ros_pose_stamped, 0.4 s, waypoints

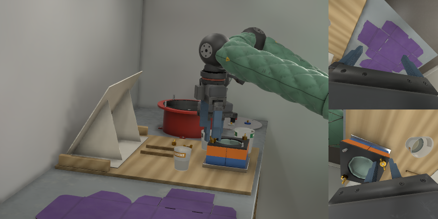R 707 -145 113, 0 0 -100, 98 18 0, 32. L 824 198 233, 0 0 -100, 0 100 0, 110. Base. Camera 1236 1571 576, -20 -96 -21, -98 19 7
right_pose: {position: {x: 0.7066, y: -0.1454, z: 0.1135}, orientation: {x: -0.642, y: -0.767, z: 0.002, w: 0.000}}
right_gripper: {position: 0.0320}
left_pose: {position: {x: 0.8245, y: 0.1977, z: 0.2334}, orientation: {x: 0.000, y: -1.000, z: -0.001, w: 0.001}}
left_gripper: {position: 0.1100}
base: {forward: 0.0000, left: 0.0000, turn_left: 0.000}

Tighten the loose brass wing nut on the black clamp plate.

right_pose: {position: {x: 0.7002, y: -0.1466, z: 0.1219}, orientation: {x: -0.641, y: -0.767, z: 0.002, w: 0.000}}
left_pose: {position: {x: 0.8241, y: 0.1981, z: 0.2335}, orientation: {x: 0.000, y: -1.000, z: -0.001, w: 0.001}}
